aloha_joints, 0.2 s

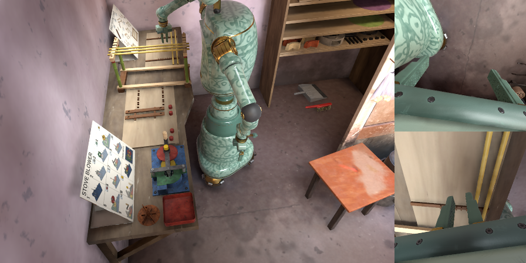R joints 54 91 -74 96 111 -74 -80, 349 -547 918, 5 4 -100, -96 -26 -6, 21. L joints -24 62 -67 97 -14 -36 103, -22 361 636, 6 -4 -100, 8 100 -4, 110. Torso joints 376. Base. Camera 310 1436 2020, -6 -68 -73, -99 13 -4
[-0.414, 1.078, -1.174, 1.699, -0.238, -0.627, 1.805, 1.00, 0.945, 1.585, -1.283, 1.677, 1.935, -1.287, -1.396, 0.19, 0.376, 0.000, 0.000, 0.000]

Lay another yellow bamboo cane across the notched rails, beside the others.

[-0.413, 1.078, -1.175, 1.699, -0.236, -0.627, 1.804, 1.00, 0.900, 1.626, -1.313, 1.609, 1.949, -1.222, -1.379, 0.19, 0.376, 0.000, 0.000, 0.000]
